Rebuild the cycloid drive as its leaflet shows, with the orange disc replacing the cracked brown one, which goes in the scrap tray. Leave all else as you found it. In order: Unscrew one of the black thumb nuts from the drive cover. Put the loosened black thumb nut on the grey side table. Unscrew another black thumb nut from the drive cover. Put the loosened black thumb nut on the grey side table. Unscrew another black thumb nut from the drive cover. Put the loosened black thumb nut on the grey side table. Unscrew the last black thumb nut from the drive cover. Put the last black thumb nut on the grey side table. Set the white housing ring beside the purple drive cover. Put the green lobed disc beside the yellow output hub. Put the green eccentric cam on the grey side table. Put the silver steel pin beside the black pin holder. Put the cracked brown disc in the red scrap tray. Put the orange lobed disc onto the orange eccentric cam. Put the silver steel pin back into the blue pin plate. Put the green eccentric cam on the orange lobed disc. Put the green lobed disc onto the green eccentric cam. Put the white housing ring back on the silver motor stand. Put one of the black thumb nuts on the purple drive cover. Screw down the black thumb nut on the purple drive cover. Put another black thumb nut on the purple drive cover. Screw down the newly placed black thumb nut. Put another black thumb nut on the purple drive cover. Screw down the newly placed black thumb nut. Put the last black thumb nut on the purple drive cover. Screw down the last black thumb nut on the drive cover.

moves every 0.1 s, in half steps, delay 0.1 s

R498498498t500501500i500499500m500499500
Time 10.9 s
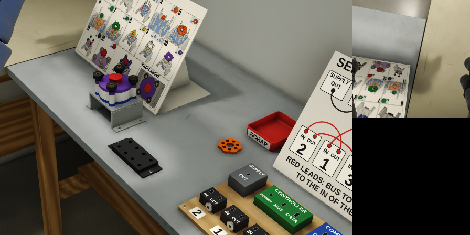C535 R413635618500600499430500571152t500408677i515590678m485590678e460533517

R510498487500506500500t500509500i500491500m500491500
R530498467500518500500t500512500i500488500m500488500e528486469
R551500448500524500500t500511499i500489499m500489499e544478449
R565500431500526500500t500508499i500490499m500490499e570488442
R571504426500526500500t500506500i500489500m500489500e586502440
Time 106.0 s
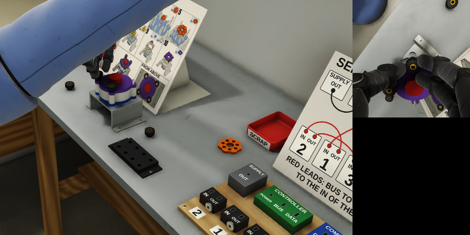C535 R461678558500600500529500596013t500481677i515518678m485517678e525562476

R498502500500494500500t500504499i500498499m500498499
R498502500500482500500t500505497i500497498m500497498
R498502500500448500500t500506497i500495498m500496498e498492496
R500502500500416500500t500506498m500496499
R500500500500404498500e495488495
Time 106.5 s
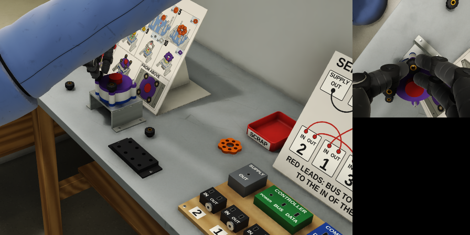C535 R461678558500600500516500599007t500485676i515515678m485515678e525561475

R500500500500402498500
R500500502500402500500e492488497
R500502502500402500500
R498502502500402498500e492486499
R498502502500402498500
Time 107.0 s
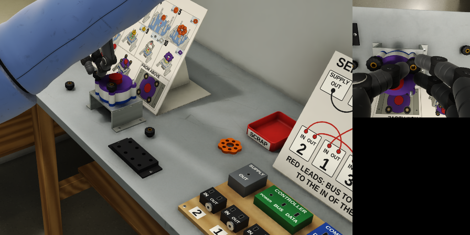C535 R462678558500600500432500574006t500486676i515514678m485514678e523557474

R498502502500402500500e490486499
R498502502500402500500
R498502502500402500500
R498502502500402498500e490486501
R496502502500402498500
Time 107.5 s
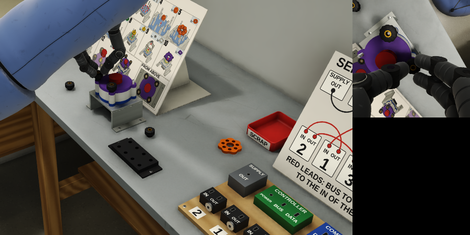C535 R462678559500600500400500491006t500486676i515514678m485514678e520553474

R496502502500402500500e486484502
R496502502500402500500
R496502502500402498500
R496502502500402498500e488486503
R494502501500402500500
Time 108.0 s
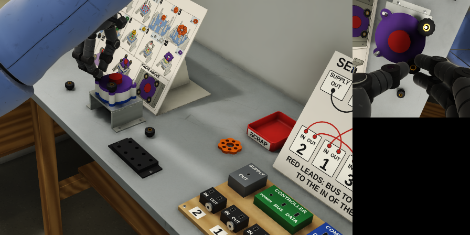C535 R462678560500600500446500416006t500486676i515514678m485514678e515547474

R494502499500402500500e486484500
R494502499500402500500
R496502500500424500500
R496502500500462500500
hold
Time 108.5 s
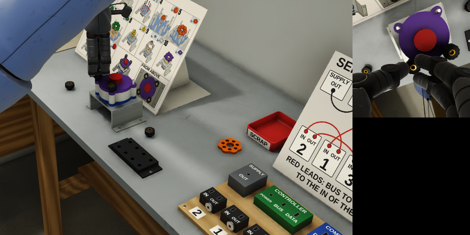C535 R461678560500600500527500404006t500486676i515514678m485514678e511542474

hold
R498500500t500504498i500498499
R498498500500506500500t500501500i500499500m500499500
R498496500500540500500t500499500i500501500m500501500e506506499
R500496500500576500500t500497500i500503500m500502500
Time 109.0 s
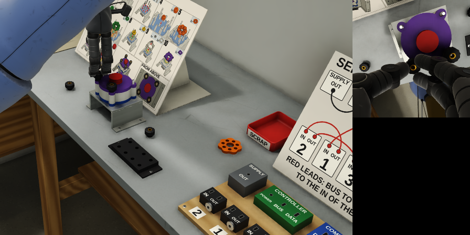C535 R461678560499600500530500405005t500486676i515514678m485514678e511542474

R500498500500592500500t500496500i500504500m500504500e518520500
R500498498500596500500t500496500
R498498500500596500500t500497500
R498498498500596500500e514522502
R500498498498588500500t500495500i500505500m500505500
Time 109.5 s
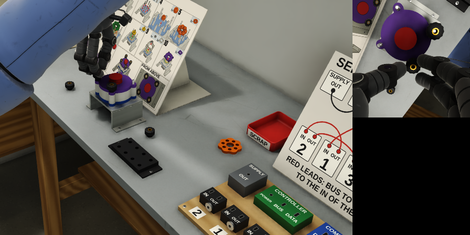C535 R462677560500600500450500413014t500481676i515518678m485518678e516547474

R498500500498552500500t500494500m500505500
R498506500500516500500
R496508500t500498500i500502500m500502500
R496510500
R498510502
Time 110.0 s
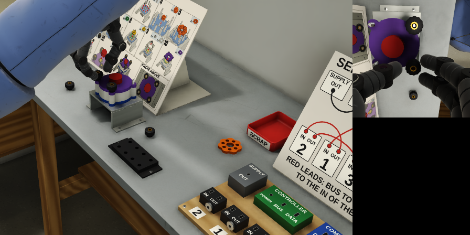C535 R462679559499600500419500441025t500475676i515523678m485523678e518550474

R498510500t500505500i500496500m500495500
hold
Rt500505500i500496500m500495500
Rt500501500i500499500m500499500
Rt500505498i500496499m500496498
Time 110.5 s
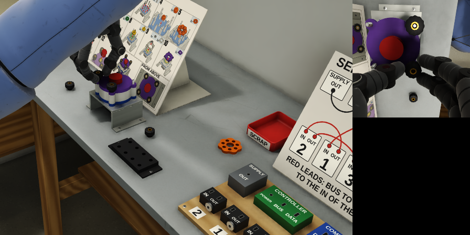C535 R462681559500600500419500441017t500479677i515520678m485519678e518551475

Rt500509496i500493497m500492497
R496498502500492500500t500512496i500491497m500491497
R496498502500458500500m500491497e492490501
R496498502500424498500t500510496m500491497
R494496501500410498500t500511496
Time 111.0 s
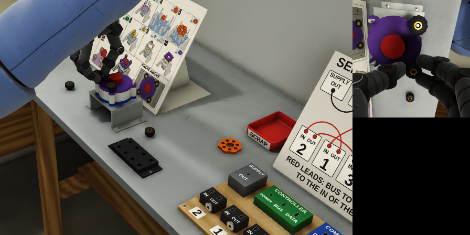C535 R462681559499600500428499430013t500481676i515517677m485517678e517550475

R494496499500408500500e488484499
R496496500500408500500i500491497m500495498
R498496498500418498500
R500494498500450498500i500488496m500498499
Re497494496
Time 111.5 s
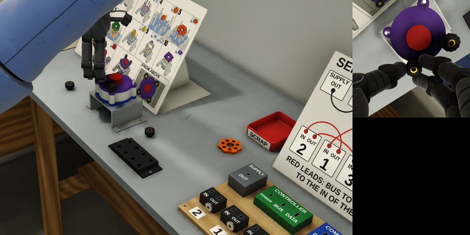C535 R461681560500600500503500400012t500482676i515520678m485513676e513546476

R502492500
R502490500500500500500
R500490500
hold
hold
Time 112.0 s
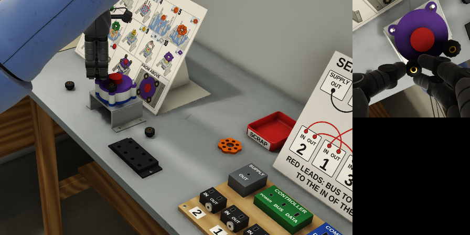C535 R461680560500600500511500401012t500482676i515519678m485514677e512544475

hold
R500488500
R500478500500502500500
R500468500500510500500
R502462496500522500500
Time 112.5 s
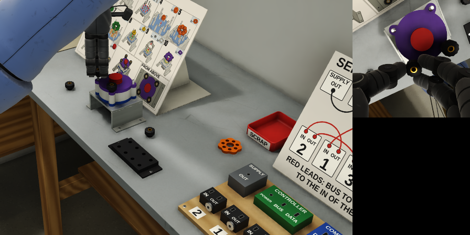C535 R461678560500600500511500401012t500482676i515519678m485514677e512543474

R524458487500540498500e509488463
R551460476500554500500e521494444
R581480464500562500500e539512428
R602502454500564500500e548528423
R607522451500564500500e551540428
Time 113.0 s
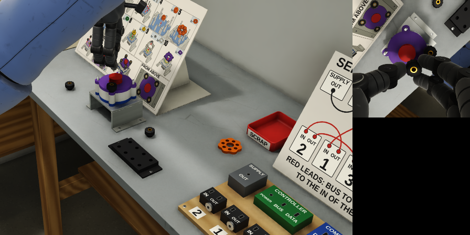C535 R473669555500600500471500404012t500482676i515519678m485514677e517542461

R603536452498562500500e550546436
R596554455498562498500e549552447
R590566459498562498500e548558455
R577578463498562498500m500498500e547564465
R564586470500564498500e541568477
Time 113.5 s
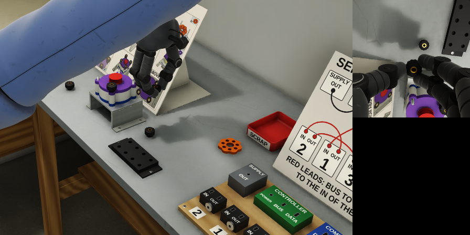C535 R501681542499600500422499437012t500482676i515519678m485514677e530554444

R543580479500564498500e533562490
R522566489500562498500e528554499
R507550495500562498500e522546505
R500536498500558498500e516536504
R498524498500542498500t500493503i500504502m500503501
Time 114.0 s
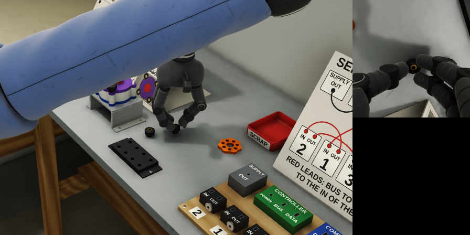C535 R512701537499600500400499492002t500489674i515512676m485514677e539569442

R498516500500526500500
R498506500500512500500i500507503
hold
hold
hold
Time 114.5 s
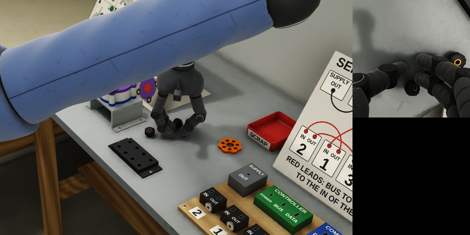C535 R512706537500600500401500515012t500482676i515516678m485516678e540573442

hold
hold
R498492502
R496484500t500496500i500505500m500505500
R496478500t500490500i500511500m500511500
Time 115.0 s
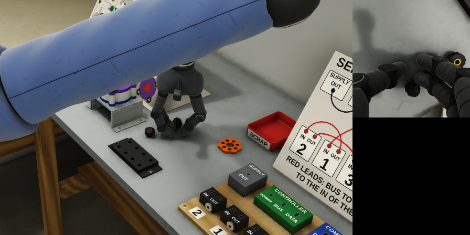C535 R512705537500600500401500515012t500482676i515516678m485516678e540573442

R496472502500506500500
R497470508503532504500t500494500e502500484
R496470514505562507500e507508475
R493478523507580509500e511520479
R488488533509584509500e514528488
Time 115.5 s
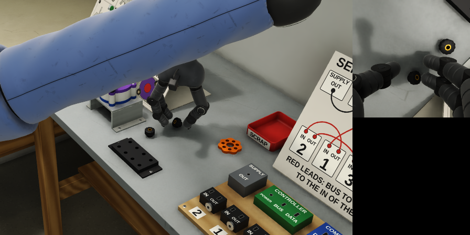C535 R512699538498600503408497538032t500472677i515527678m485527678e540572439

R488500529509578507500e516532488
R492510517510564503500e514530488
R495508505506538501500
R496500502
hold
